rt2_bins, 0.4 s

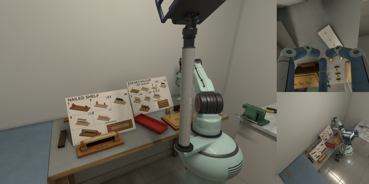R 586 -341 151, -1 2 -100, -67 -74 -1, 15, tips 0 -16 132, 13 8 133, -13 8 132. Base. Camera -523 680 634, 84 -41 -35, -44 -90 0

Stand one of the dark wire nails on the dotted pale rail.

0 133 122 73 128 127 123 228 128 128 128 128 128 128 128 128 128 128 128 128
